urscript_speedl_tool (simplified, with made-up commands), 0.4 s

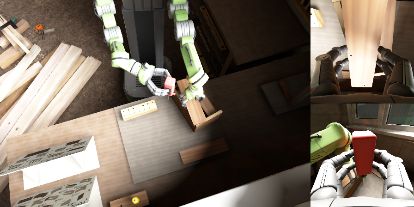R 39 989 493, 87 17 -46, -47 -1 -88, 35, tips 18 -23 145, 18 28 147, -18 28 146, -18 -22 144. L 171 1215 520, 0 100 0, 95 0 30, 68, tips 19 43 146, 18 -41 146, -18 -41 146, -18 43 146. Base. Camera 2208, -2 92 38, 100 2 0

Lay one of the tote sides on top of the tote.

right: speedl(in_tool([0.000, 0.000, 0.000, 0.00, 0.00, 0.00]), a=5)
right: rq_move(214)
right: set_thumb([0.000, 0.000, 0.000])
right: set_index([0.000, 0.000, 0.000])
right: set_middle([0.000, 0.000, 0.000])
right: set_ring([0.000, 0.000, 0.000])
left: speedl(in_tool([-0.001, -0.012, 0.008, 0.01, -0.01, -0.43]), a=5)
left: rq_move(148)
left: set_thumb([-0.001, 0.002, 0.001])
left: set_index([0.000, 0.000, 0.000])
left: set_middle([0.000, 0.000, 0.000])
left: set_ring([0.000, 0.000, 0.000])
set_base([0.000, 0.000, 0.000])
